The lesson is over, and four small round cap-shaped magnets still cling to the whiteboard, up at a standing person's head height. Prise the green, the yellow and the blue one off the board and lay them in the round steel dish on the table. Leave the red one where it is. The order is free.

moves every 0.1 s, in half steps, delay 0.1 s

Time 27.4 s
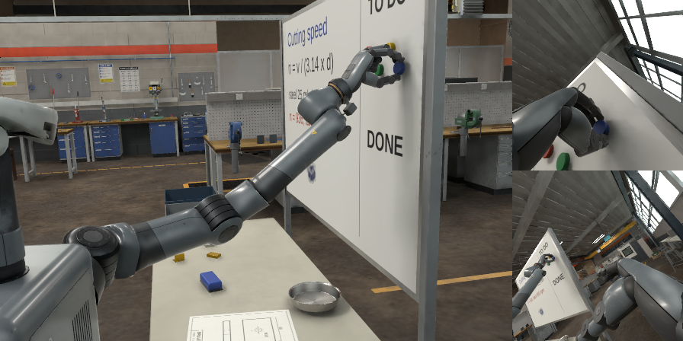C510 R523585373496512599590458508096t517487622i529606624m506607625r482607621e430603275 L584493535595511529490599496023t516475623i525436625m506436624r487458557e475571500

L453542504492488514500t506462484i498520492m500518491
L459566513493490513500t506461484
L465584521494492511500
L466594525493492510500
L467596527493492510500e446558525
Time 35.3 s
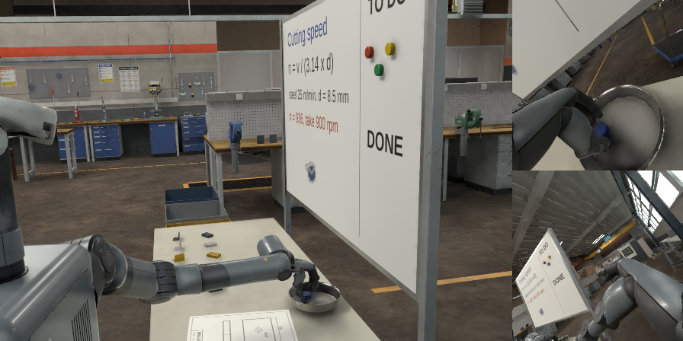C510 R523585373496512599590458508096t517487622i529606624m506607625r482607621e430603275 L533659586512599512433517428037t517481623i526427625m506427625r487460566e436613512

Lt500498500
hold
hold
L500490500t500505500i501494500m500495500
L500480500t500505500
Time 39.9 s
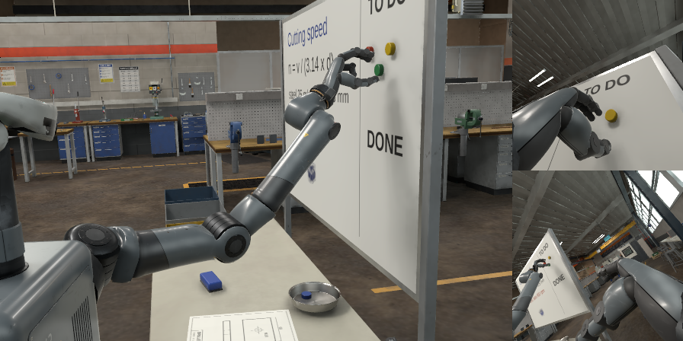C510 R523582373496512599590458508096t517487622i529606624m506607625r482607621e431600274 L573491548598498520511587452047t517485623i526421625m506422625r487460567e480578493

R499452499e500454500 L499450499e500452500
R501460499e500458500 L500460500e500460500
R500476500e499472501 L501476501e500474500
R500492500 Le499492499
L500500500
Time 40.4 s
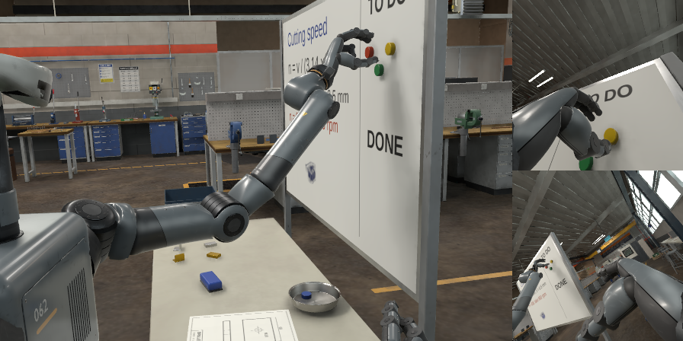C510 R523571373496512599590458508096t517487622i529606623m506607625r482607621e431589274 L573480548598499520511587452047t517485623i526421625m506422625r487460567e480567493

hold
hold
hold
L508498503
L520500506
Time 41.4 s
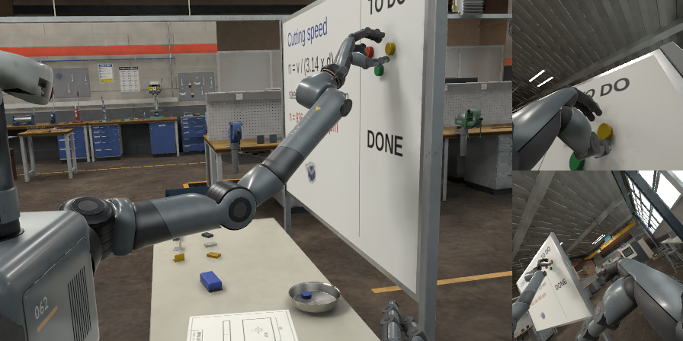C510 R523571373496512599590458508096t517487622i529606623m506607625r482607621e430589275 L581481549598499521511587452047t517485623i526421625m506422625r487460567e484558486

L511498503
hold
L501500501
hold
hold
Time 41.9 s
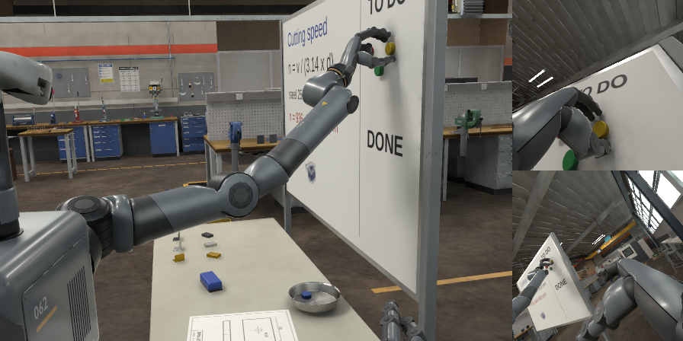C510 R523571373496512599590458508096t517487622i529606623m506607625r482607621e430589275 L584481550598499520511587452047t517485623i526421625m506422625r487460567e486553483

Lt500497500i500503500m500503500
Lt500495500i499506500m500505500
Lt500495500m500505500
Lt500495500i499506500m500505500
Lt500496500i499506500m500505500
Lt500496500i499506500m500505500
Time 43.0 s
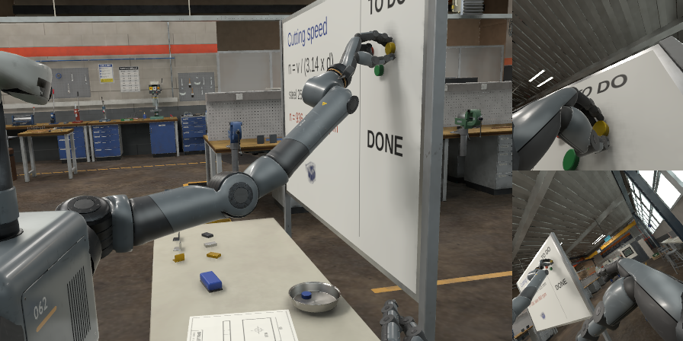C510 R523571373496512599590458508096t517487622i529606623m506607625r482607621e430589275 L584481550598499520511587452027t516479624i525436626m506435625r487460567e486553483

Lt501482496i499510497m500506497r500500499
Lt503468490i499517494m500512494r500500497
Lt504466488i498519493m500514493
Lt504469490i499518494m500513494r500500497
Lt504472491i499517494m500512495r500500497
Lr500500497
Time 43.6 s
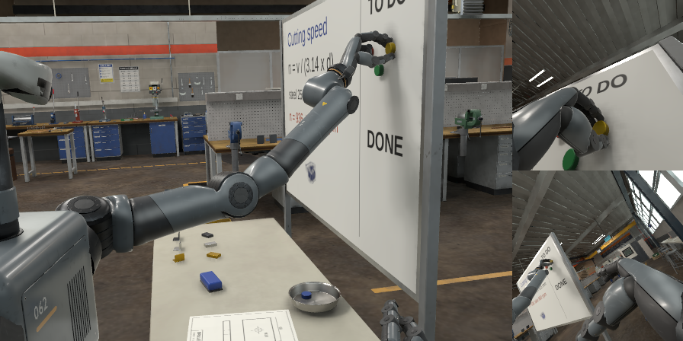C510 R523571373496512599590458508096t517487622i529606623m506607625r482607621e430589275 L584481550598499520511587452023t516476623i525437625m506436624r487460563e486553483

Lr500500497
hold
Lr500499497
L500498500499498504500
L497496500497496508500
L494494497497494514500r500499498
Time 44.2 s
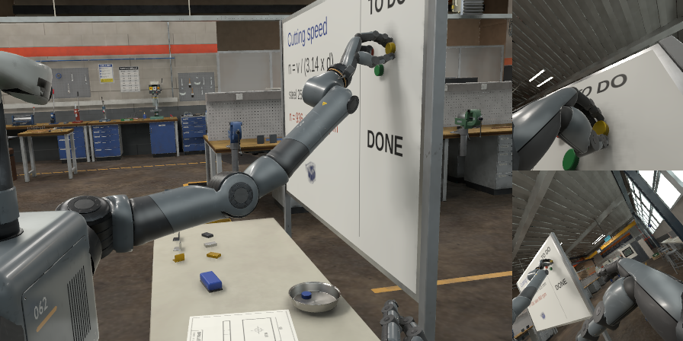C510 R523571373496512599590458508096t517487622i529606623m506607625r482607621e430589275 L584481550598500521510587452023t516476623i525437625m506436624r487459558e486553483

L489494497497492520500
L475496494497490523500t504470489i499518493m500513494r500499499
L462502490499490521500t505466487i498520492m500515493e477530542
L459520490501492521500t505463485i498522491m500517492
L459544496501494521500t506461484
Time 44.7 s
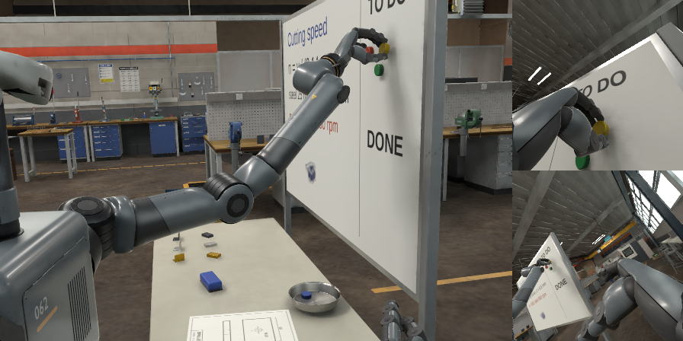C510 R523571373496512599590458508096t517487622i529606623m506607625r482607621e430589274 L579481549594517528500587450023t516476623i525437625m506436624r486458556e482557490

L466572503501496518500i498523491
L472594508500496514500t505465487i498521492m500516493
L476604513501496513500t506461484i498523491m500517492
L476604513501496513500
L476604513501494513500
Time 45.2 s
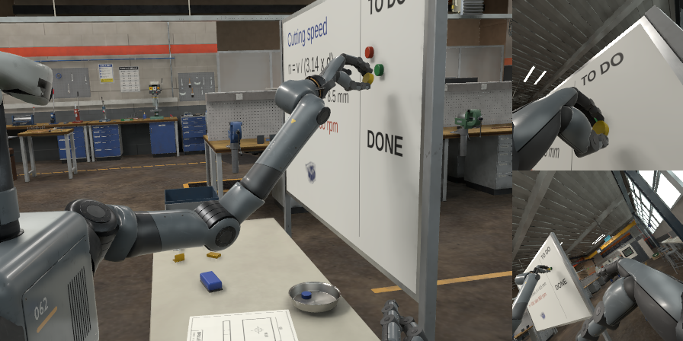C510 R523571373496512599590458508096t517487622i529606623m506607625r482607621e430589274 L570501550589531533488586451023t516476623i525437625m506436624r486457556e473577499

L476604513501494513500
L476604513500496514500
L476604513500496514500e449562506
L476604513500494514500t505464486i498521492m500516493e449558503
L476604510501494513500t506463485i498522491m500516492
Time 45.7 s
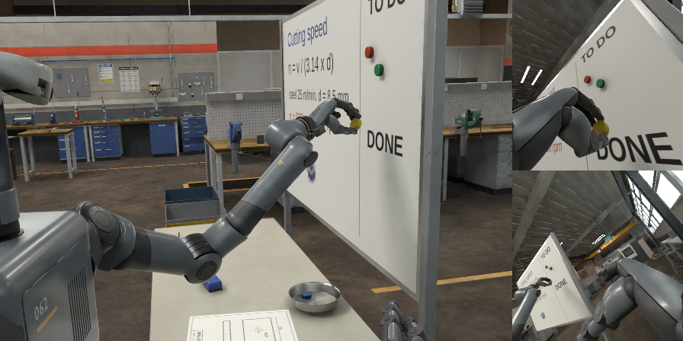C510 R523571373496512599590458508096t517487622i529606623m506607625r482607621e430589274 L562529553583541537480585451022t516476623i525437625m506436624r486457556e461596501

L476604510501496513500t505469489i498519493m500513494
L477604511500496514500t505470490i499518493
L476604513500494514500t504472491i499517494m500512495
L476602513501494513500
L477604511501496513500e452540486
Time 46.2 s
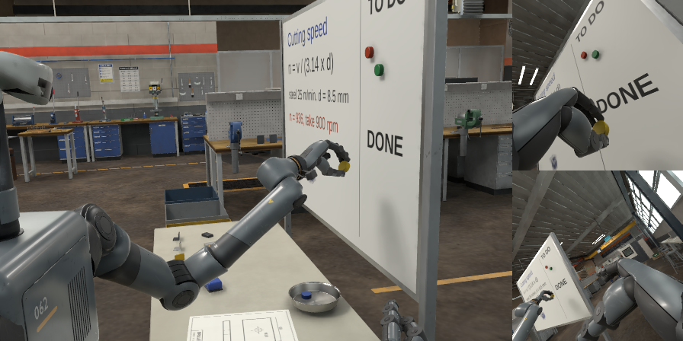C510 R523571373496512599590458508096t517487622i529606623m506607625r482607621e430589274 L555558556576550542472582450023t517476623i525437625m506436624r486457556e449610498

L477604511500496514500
L477604511500496514500
L476604513501494513500
L476606510501494513500
L477604508500496514500
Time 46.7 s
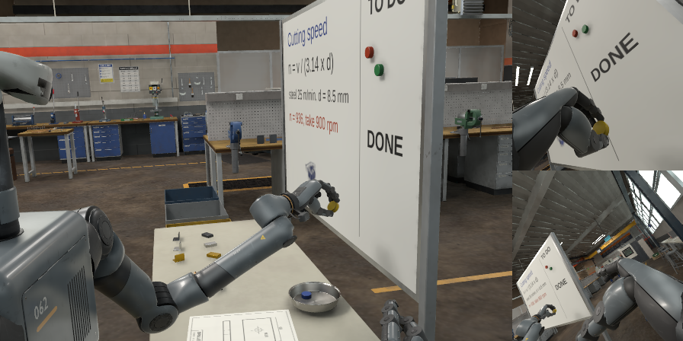C510 R523571373496512599590458508096t517487622i529606623m506607625r482607621e430589274 L548586560567559545465579450023t516476623i525437625m506436624r486457556e437621492

L477602511500496514500e469522477
L477604514501496513500e475520475
L476606513501494513500e482520467
L477606511501494513500
L479602510501496513500
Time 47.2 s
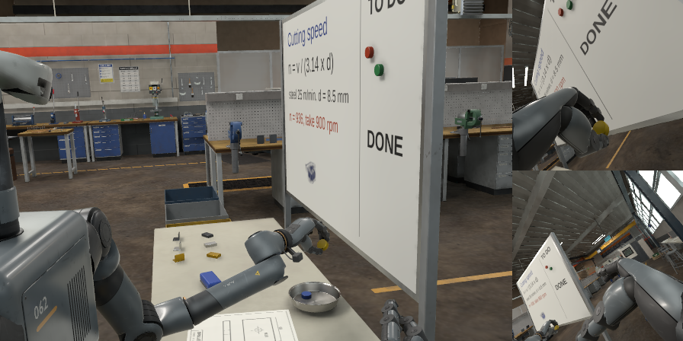C510 R523571373496512599590458508096t517487622i529606623m506607625r482607621e430589275 L541615563557566549458575449023t516476623i525437625m506436624r486457556e430627484

L479596510501496513500
L483574508501496510500
L489550506501498507500
L494526503
hold
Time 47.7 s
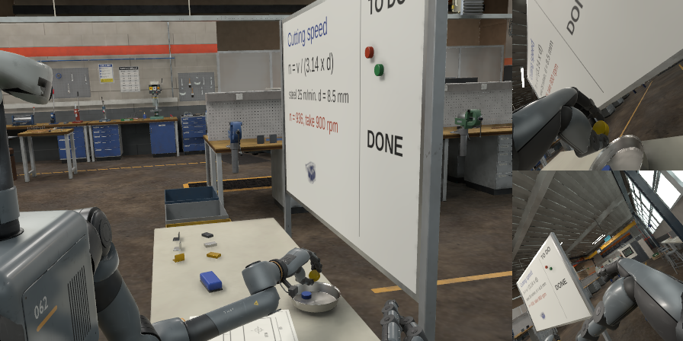C510 R523571373496512599590458508096t517487622i529606623m506607625r482607621e430589275 L535637565549570551452571449023t516476623i525437625m506436624r486457556e431631475

hold
hold
hold
L503502503496500504500
L507504510492500508500
L513510516484500513500
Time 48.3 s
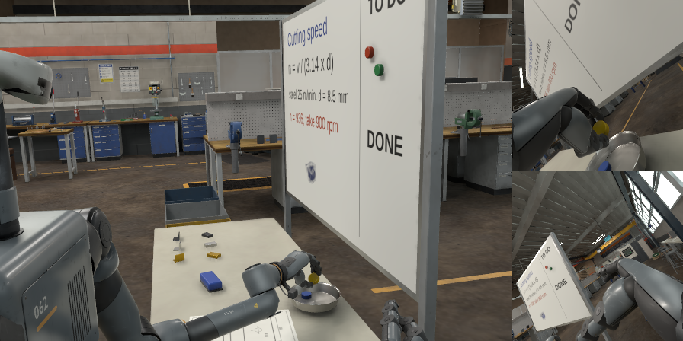C510 R523571373496512599590458508096t517487622i529606623m506607625r482607621e430589275 L535638565548572551451570448023t517476623i525437625m506436624r486457556e430630476

L518518518479500518500
L523522523477500523500t504470490i499518494
L525520525476500524500t504472491i499517494
L523522525475500525500
L521522524475500525500
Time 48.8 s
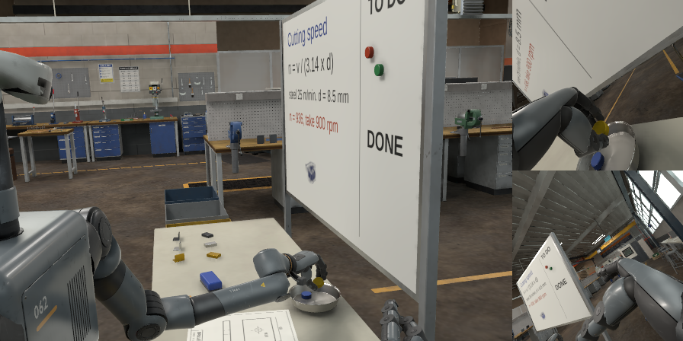C510 R523571373496512599590458508096t517487622i529606623m506607625r482607621e430589275 L540644570534587536441550437023t517476623i525437625m506436624r486457556e433622492

L518526521476500524500
L516532516477500520500
L508538508482500516500
L504538504487500513500
L501532501492500508500
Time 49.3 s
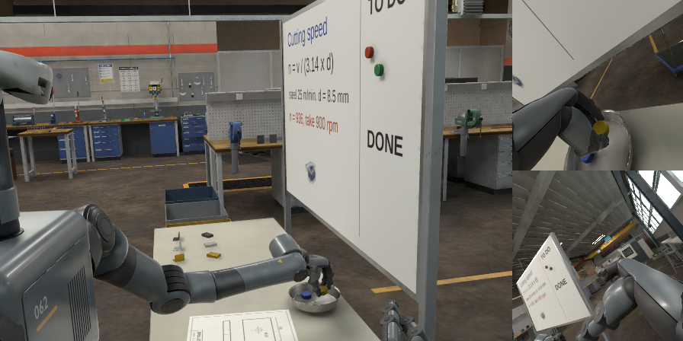C510 R523571373496512599590458508096t517487622i529606623m506607625r482607621e430589275 L544652574516597517434523429023t517476623i525437625m506436624r486457556e446611499

L501524501496500504500
L500516500
L500510500
hold
hold
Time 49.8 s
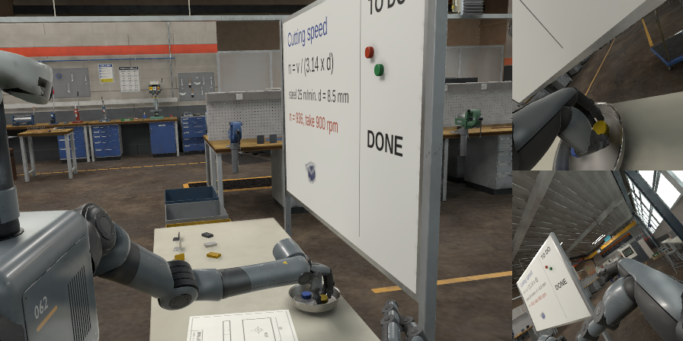C510 R523571373496512599590458508096t517487622i529606623m506607625r482607621e430589275 L543659574512599512433517428023t517476623i525437625m506436624r486457556e450609498

hold
Lt501485497i499509498m500506498
Lt499500500i500501500m500501500
Lt500501500i500499500m500499500
Lt500501500i500498500m500498500
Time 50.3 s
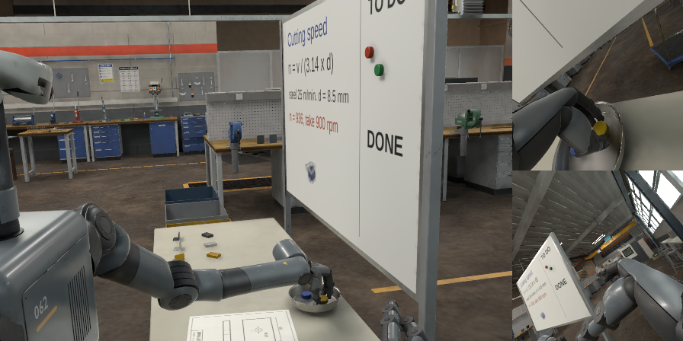C510 R523571373496512599590458508096t517487622i529606623m506607625r482607621e430589275 L544659574512599513433517428026t516478624i525436626m506436625r486457556e450609498

Lt501501500i500498500m500498500
Lt501502500i500497500m500497500
Lt500506500i501490499m500492500r500501504
Lt500504500i501491499r500502506
Lt500500499i501494499r500502507
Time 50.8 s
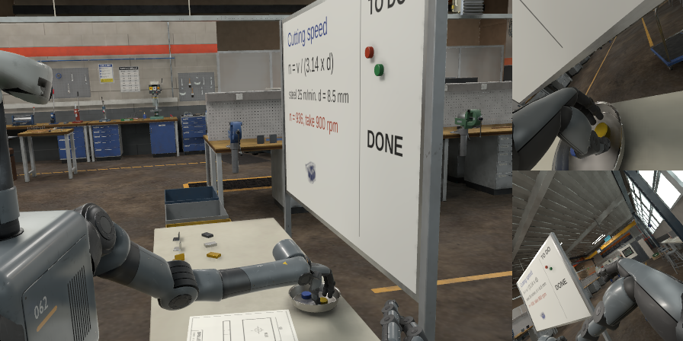C510 R523571373496512599590458508096t517487622i529606623m506607625r482607621e430589275 L544659574512599513433517428037t517482624i526429625m506429625r487458558e450609498

Lt500498500i500499500r500501505
Lt500498500r500500504
Lr500500503
L500496500t500499500
L500494500
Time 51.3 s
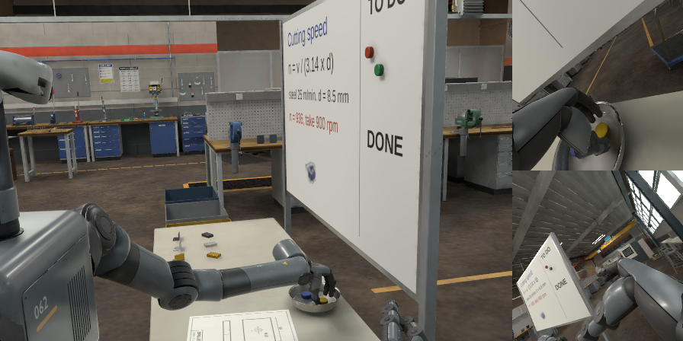C510 R523571373496512599590458508096t517487622i529606623m506607625r482607621e430589275 L544659574512599513433517428039t517481624i526426625m506426625r487460566e450609498

L500492500
hold
hold
hold
L500494500t500504500i500496500m500496500
L499482499
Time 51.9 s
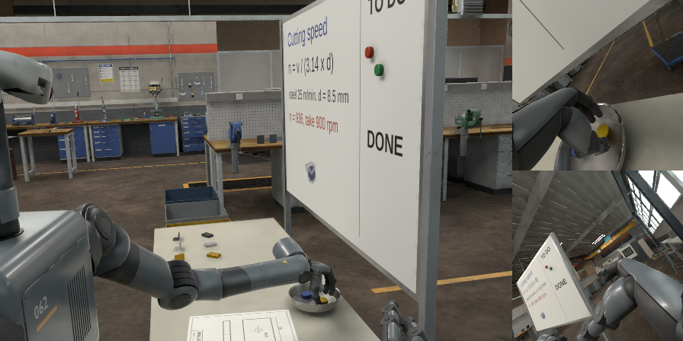C510 R523571373496512599590458508096t517487622i529606623m506607625r482607621e430589275 L544657574512599513433517428038t517481624i526426625m506426625r487460567e450609498

L497462500499500496500m500496500
L497444500500500492500
L499426499500500486500
L500414497499498482500
L504404496500498477500
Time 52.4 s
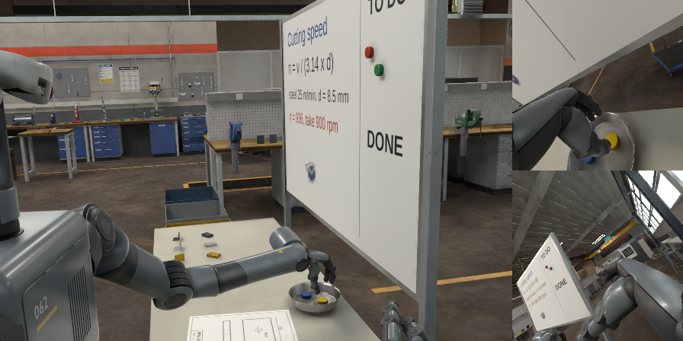C510 R523571373496512599590458508096t517487622i529606623m506607625r482607621e430589275 L544646574518598512434521428046t517485624i526422625m506421625r487460567e446610500

L508402494500498475500
L513400493500498475500
L513398493501498473500e494496506
L513398490500498472500e497496506
L511400492500498472500
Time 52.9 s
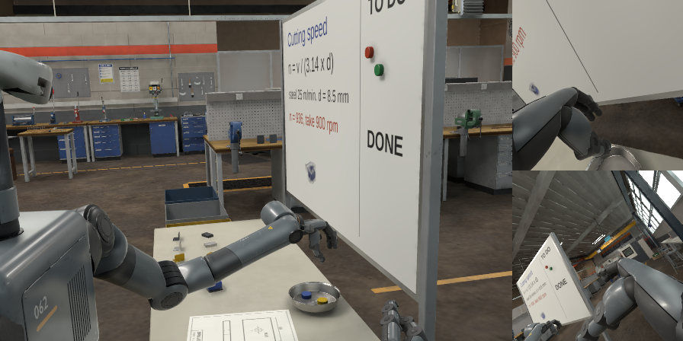C510 R523571373496512599590458508096t517487622i529606623m506607625r482607621e430589275 L547619573539591514442536427046t517485624i526422625m506421625r487460567e443610501

L514398492500498472500
L514398492500498472500
L514400492500498472500
L514400492500498472500
L514400492499498473500
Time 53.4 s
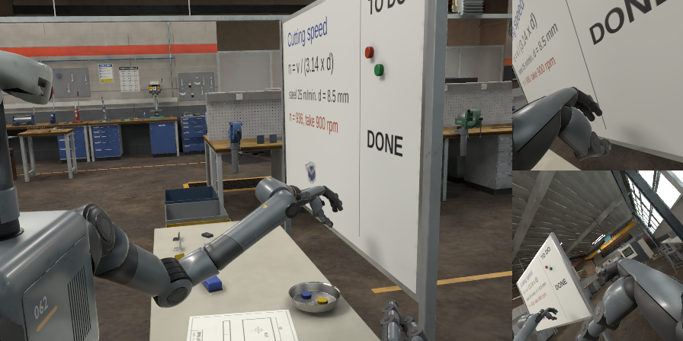C510 R523571373496512599590458508096t517487622i529606623m506607625r482607621e430589275 L552591571561578515455550426046t517485624i526422625m506421625r487460567e446608501

L513398493500498475500
L514398492501498473500
L514400492501498470500
L514400492500498472500
L514400492500498472500e534472497
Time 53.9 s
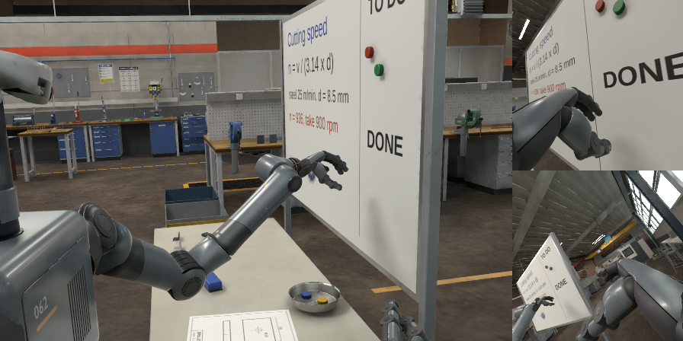C510 R523571373496512599590458508096t517487622i529606623m506607625r482607621e430589275 L557564569579560516470559425046t517485624i526422625m506421625r487460567e454604500

L514400492500498472500
L514400492500498472500
L514400492500498472500
L516402490500498472500
L516400490501498473500
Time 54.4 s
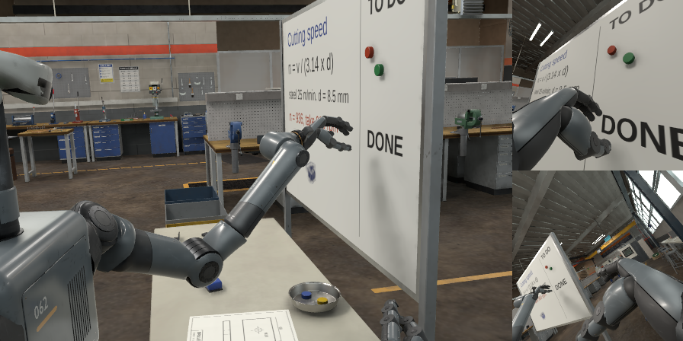C510 R523571373496512599590458508096t517487622i529606623m506607625r482607621e430589275 L562536567591538517488564425046t517485624i526422625m506421625r487460567e465595498

L514400492501498473500
L514400492500496472500
L514402492500496472500
L514406492501498473500
L513414493501498476500
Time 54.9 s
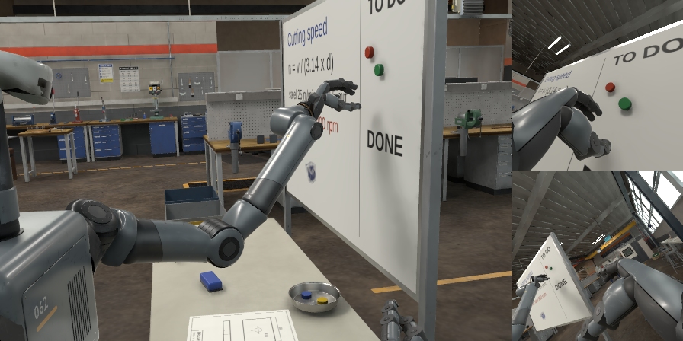C510 R523571373496512599590458508096t517487622i529606623m506607625r482607621e430589275 L566508564597514520506565425046t517485624i526422625m506421625r487460567e477581491

L510434496500498480500
L506458497500498486500
L501480499
L500494500
hold
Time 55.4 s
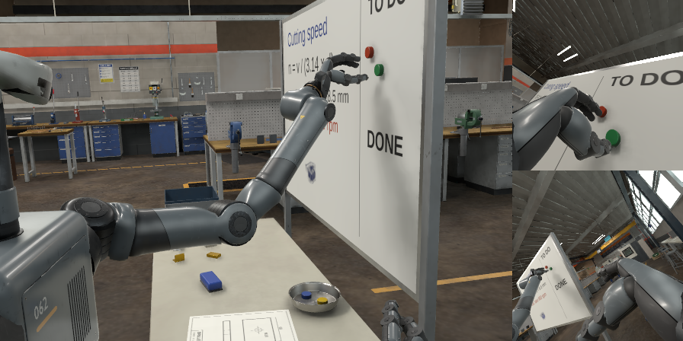C510 R523571373496512599590458508096t517487622i529606623m506607625r482607621e430589275 L569493563598499521517564425046t517485624i526422625m506421625r487460567e484569485

hold
hold
hold
L508500500
L520502503
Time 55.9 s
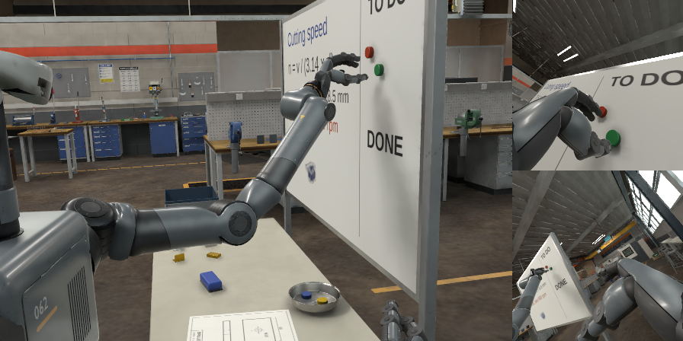C510 R523571373496512599590458508096t517487622i529606623m506607625r482607621e430589275 L569493563598499521517564425046t517485624i526422625m506421625r487460567e484569485

L531504506
L541504507
L538502507
L533502504
L521502504
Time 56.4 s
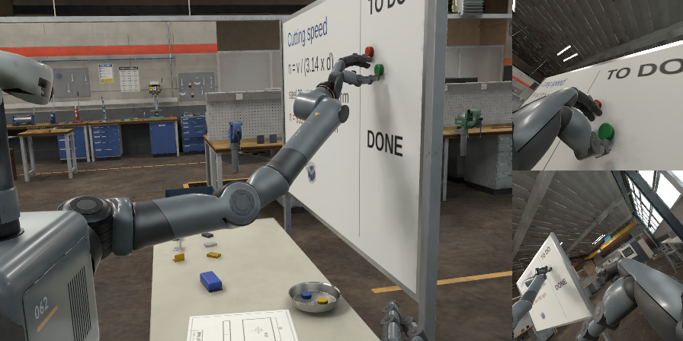C510 R523571373496512599590458508096t517487622i529606623m506607625r482607621e430589275 L578494565598499521517564425046t517485624i526422625m506421625r487460567e486559482

L513500501
L506498500
hold
hold
L499500501
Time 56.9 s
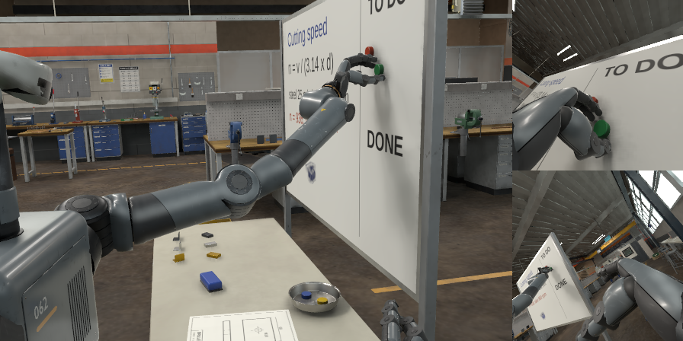C510 R523571373496512599590458508096t517487622i529606623m506607625r482607621e430589275 L581494565598499521517564425046t517485624i526422625m506421625r487460567e487551479

hold
hold
L499500501
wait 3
L499500504
L501500504
L504500504
L500500500
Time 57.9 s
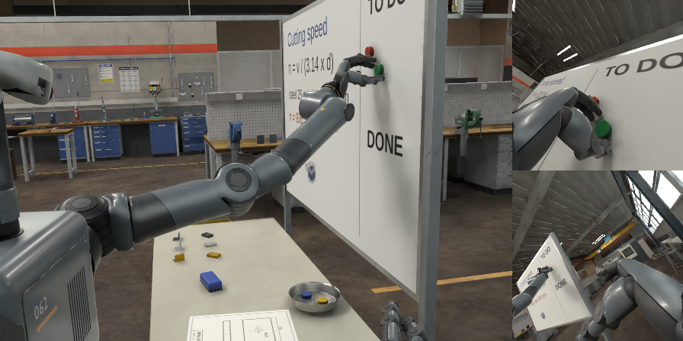C510 R523571373496512599590458508096t517487622i529606623m506607625r482607621e430589275 L581494565598499521517564425047t516486624i526422625m506421625r487460567e487550479

L500502497
hold
hold
hold
hold
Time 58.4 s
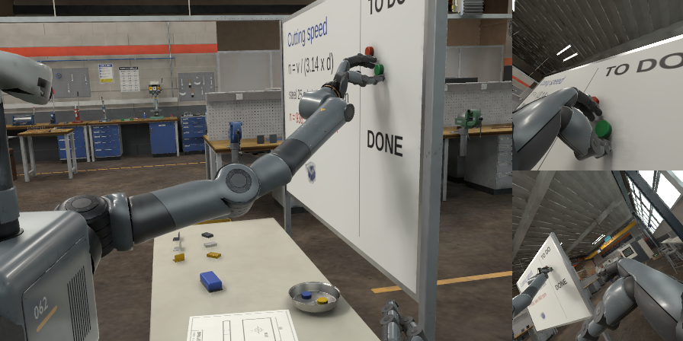C510 R523571373496512599590458508096t517487622i529606623m506607625r482607621e430589275 L581494565598499521517564425047t517485624i526422625m506421625r487460567e487550480

Lt500497500i500502500m500502500
L499500499t500494500i499505500m500505500
Li499505500m500505500
Lt500495500i499506500m500505500
L500498500t500496500i499506500m500505500
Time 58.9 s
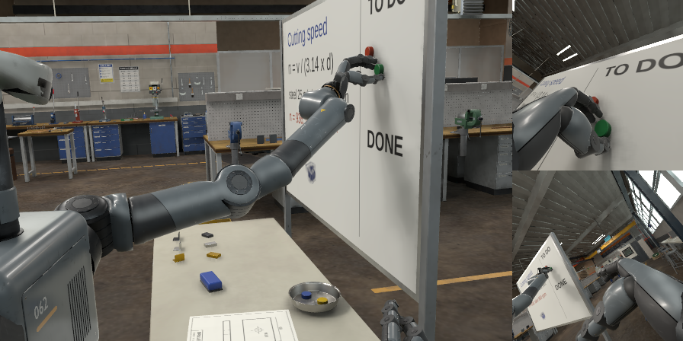C510 R523571373496512599590458508096t517487622i529606623m506607625r482607621e430589275 L581494565598499521517564425037t517480624i526427625m506426625r487460567e487551479

Lt500496500i499506500m500505500
Lt500501500i499506500m500505500
Li499506500m500505500
Li499506500m500505500
Li500502500m500506500
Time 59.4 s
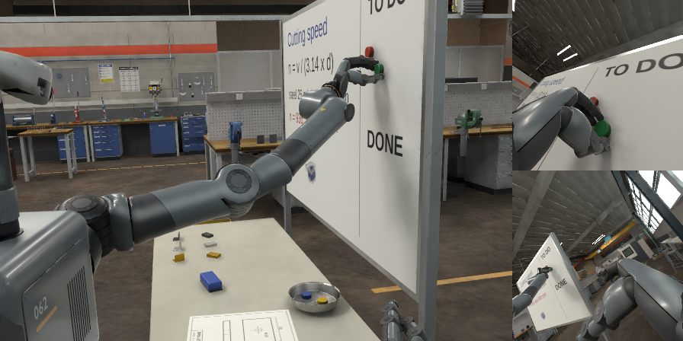C510 R523571373496512599590458508096t517487622i529606623m506607625r482607621e430589275 L581494565598499521517564425030t516481624i525435625m506434625r487460567e487550479

Li500501499m500506500
Lm500506500
Lm500506500
Lt501493499i500504499m500502499
Lt502478495i499511497m500508495r500500498
Lt503468491i499515495m500512493r500500497
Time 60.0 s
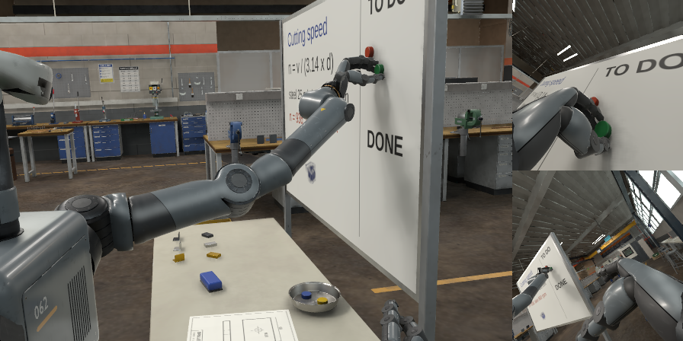C510 R523571373496512599590458508096t517487622i529606623m506607625r482607621e430589275 L581494565598499521517564425026t516481624i525436625m506441626r487460567e487550479

Lt503470491i499515495m500513493
Lt503470491i499517495m500514494r500500497
Lt504470490i499517494m500514493r500500497
Lt504469490i499518494
Lt504468490r500500497
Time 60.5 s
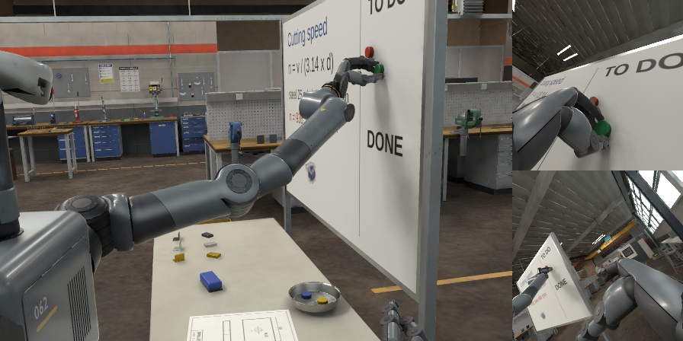C510 R523571373496512599590458508096t517487622i529606623m506607625r482607621e430589275 L581494565598499521517564425022t516478623i525437625m506442624r487460562e487550479

Lt504467489m500514492
Lt504466488i498518493m500515492r500499497
Li498519493
L501498499t504465487r500499498
Lt504464487r500499499
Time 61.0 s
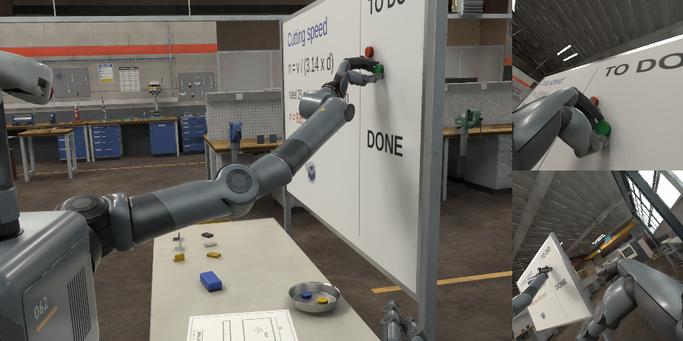C510 R523571373496512599590458508096t517487622i529606623m506607625r482607621e430589275 L581494565598499521517564425022t516478623i525437625m506442624r487459558e487550479

Lt505462486i498520492m500517491r500499499
L500500500t505460484i498521491m500517491r500499499
L500502500
hold
L499500499499498504500
